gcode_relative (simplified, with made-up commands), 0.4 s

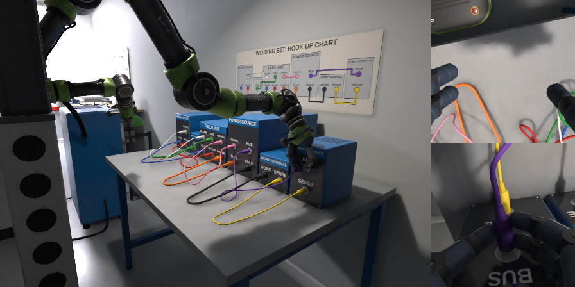R 645 -307 945, 15 0 -99, 4 100 0, 11, tips 0 -14 145, 12 14 146, -12 15 146. L 229 289 1003, 6 -2 -100, 29 96 0, 84, tips 0 51 146, 12 -50 147, -12 -51 147. Base. Camera -86 -847 1230, 55 81 -22, 83 -56 0

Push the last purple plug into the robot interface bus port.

T1 G91 G1 X11.4 Y0.7 Z1.2 A0.0 B0.0 C0.0 S0.0
T2 G91 G1 X-0.8 Y0.1 Z0.1 A0.0 B0.0 C0.0 S84.9
